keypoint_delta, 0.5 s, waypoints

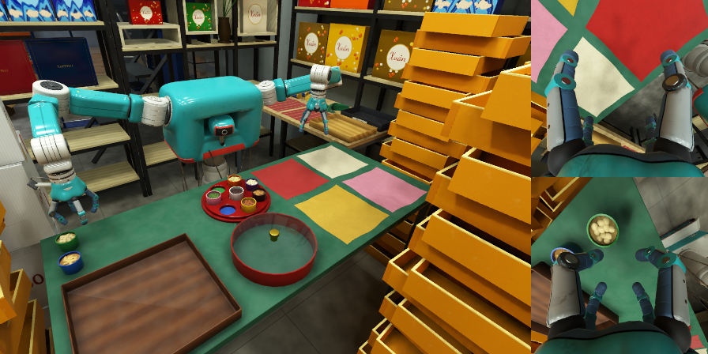R -527 547 650, 2 100 0, 68 -1 73, 62, tips 0 -37 123, 37 0 123, 0 38 123, -37 0 123. L 222 438 1143, 0 100 0, -81 0 -59, 126, tips 0 73 123, 73 0 123, 0 -73 123, -73 0 123. Base. Camera 648, 2 52 85, 100 -4 0

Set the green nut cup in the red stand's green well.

R459516469498500508501501492t500500500i501500500m500501500r500500500 L500500500500500499500501499 B500500500
